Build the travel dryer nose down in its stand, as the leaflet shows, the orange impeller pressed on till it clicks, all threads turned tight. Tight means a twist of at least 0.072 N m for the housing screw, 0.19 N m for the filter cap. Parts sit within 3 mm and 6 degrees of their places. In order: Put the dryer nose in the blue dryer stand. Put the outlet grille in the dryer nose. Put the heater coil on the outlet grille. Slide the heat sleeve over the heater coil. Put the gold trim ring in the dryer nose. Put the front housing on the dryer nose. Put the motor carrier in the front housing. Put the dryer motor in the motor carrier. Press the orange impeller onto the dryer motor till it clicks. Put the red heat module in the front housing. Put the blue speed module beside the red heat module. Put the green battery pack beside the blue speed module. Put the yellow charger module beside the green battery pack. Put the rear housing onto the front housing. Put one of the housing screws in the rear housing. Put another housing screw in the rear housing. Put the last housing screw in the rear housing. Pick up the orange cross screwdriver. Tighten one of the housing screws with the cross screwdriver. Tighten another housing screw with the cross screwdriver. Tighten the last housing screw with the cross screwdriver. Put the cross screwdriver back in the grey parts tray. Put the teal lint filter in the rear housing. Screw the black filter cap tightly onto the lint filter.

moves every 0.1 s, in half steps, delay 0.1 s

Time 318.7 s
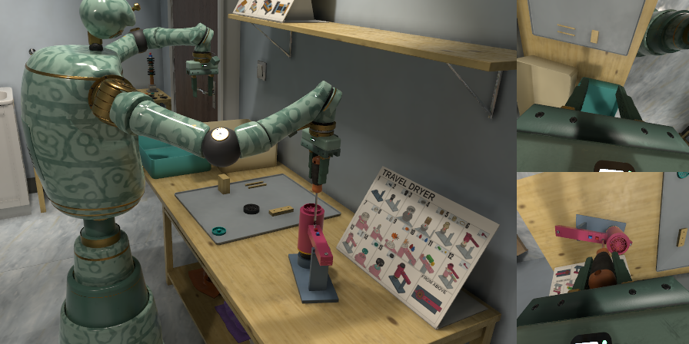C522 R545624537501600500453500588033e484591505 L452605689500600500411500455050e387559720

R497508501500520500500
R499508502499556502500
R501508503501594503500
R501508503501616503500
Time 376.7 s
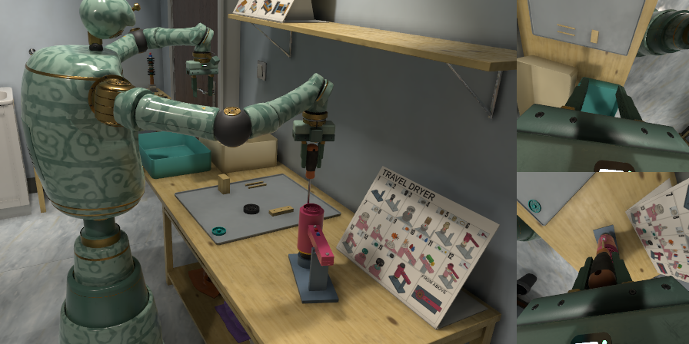C522 R543624561500600500596500528033e489583515 L452605689500600500411500455050e387559720

R497498498500378500500
R497498496500380500500
R497498496501380498500
R497500496501380498500
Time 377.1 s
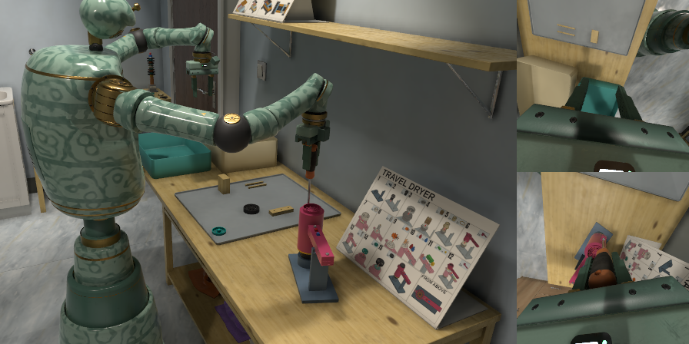C522 R543624560500600500540500592033e489587516 L452605689500600500411500455050e387559720

R498500495498380499500
R498498495498380499500
R499498497500378500500
R499502497500386500500
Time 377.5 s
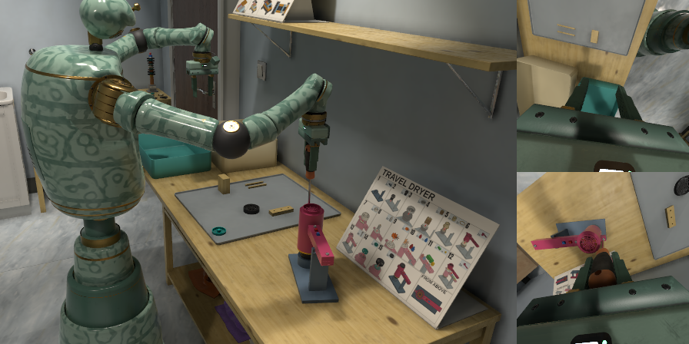C522 R543624560500600500466500594033e489590517 L452605689500600500411500455050e387559720

R499508497500428500500
R499514497e499504497
R498510499500502500500e498500495
R498506499500522500500
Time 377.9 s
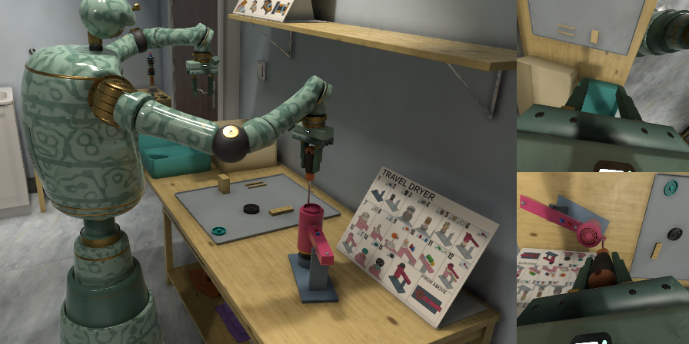C522 R543625559500600501430500571033e488593517 L452605689500600500411500455050e387559720

R499508502499560502500
R499508502499596502500
R499506502499616502500
R499508502500622500500
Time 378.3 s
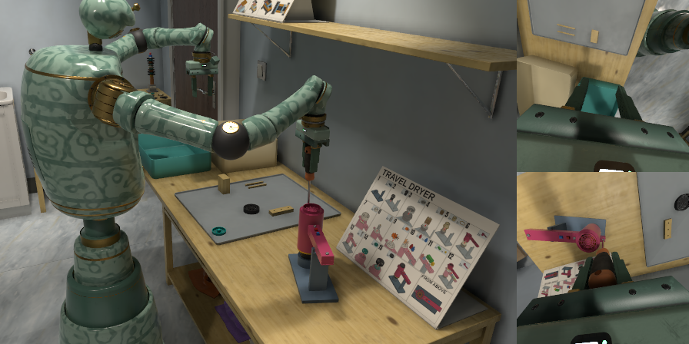C522 R542625560500600500470500596033e488590516 L452605689500600500411500455050e387559720

R501508503500624500500
R502508501499622502500
R503508502499622502500
R504508500499622502500
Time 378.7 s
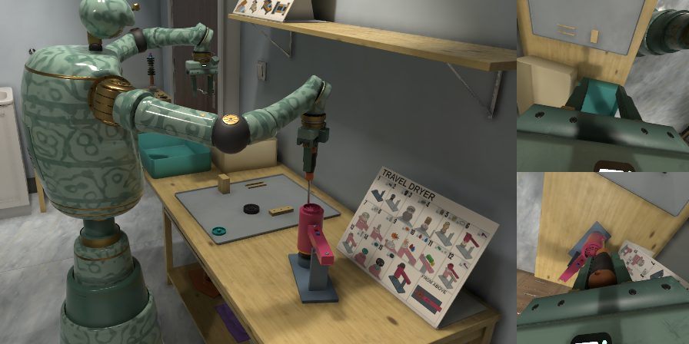C522 R543625561500600501553499585033e489586515 L452605689500600500411500455050e387559720

R503508499499622502500e502490501
R504508497499622502500e503494504
R504508497499622502500
R504508497499620502500
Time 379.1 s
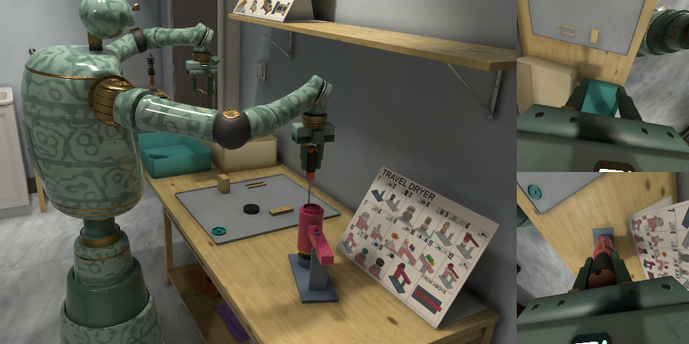C522 R543625561500600501599499515033e489583515 L452605689500600500411500455050e387559720

R502508497499622502500
R503508495498622503500
R503508495498622503500
R501508494499622502500
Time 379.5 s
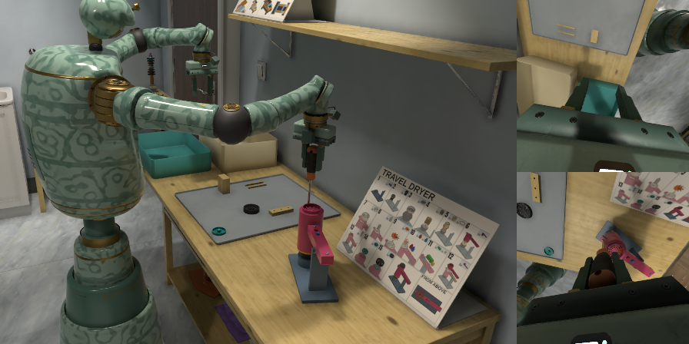C522 R545625561501600500569500427033e489579515 L452605689500600500411500455050e387559720

R499508493499620502500
R499508493501622503500
R499508493501622503500
R499508493501622503500
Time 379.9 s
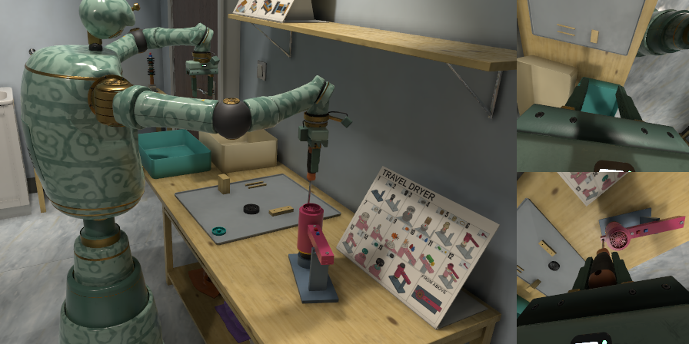C522 R545625560501600501501501400033e489576514 L452605689500600500411500455050e387559720

R497508494499620502500
R497508494499614502500
R497508496499574502500
R499508497499530502500
